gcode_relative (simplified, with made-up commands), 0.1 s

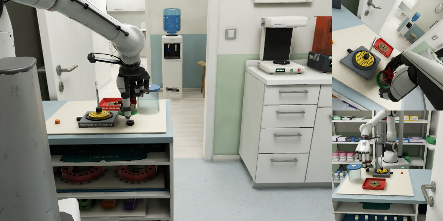R 460 -313 70, 0 1 -100, 96 -27 0, 63, tips 21 23 176, 34 108 178, 9 107 177, -14 57 85, -30 57 77. Base. Camera -517 -143 397, 90 -29 -32, -31 -95 -1

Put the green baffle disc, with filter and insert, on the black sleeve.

G91 G1 X7.0 Y9.6 Z20.7 A0.0 B0.0 C0.0 S48.2
M100 (ring) -0.4 0.3 -1.9
M100 (little) -0.2 0.5 -1.5
